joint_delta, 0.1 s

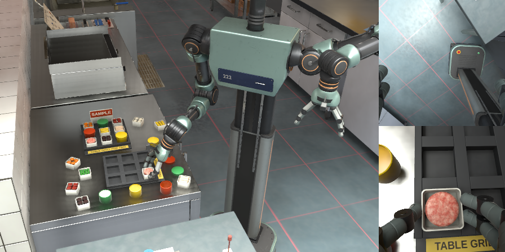R joints -24 -3 116 -29 -77 142, 346 -328 45, 26 -44 -86, -79 -61 8, 46, tips 0 -32 145, 12 31 146, -12 32 146. L joints 12 121 139 -60 77 -48, 314 327 442, 0 0 -100, 0 -100 0, 126, tips 0 75 145, 12 -74 147, -12 -74 147. Torso joints 890. Base. Camera 1610 400 1226, -77 -33 -55, -40 91 2

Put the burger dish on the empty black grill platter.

R500501495500504502485t500504499i500499500m500496499 B500500500
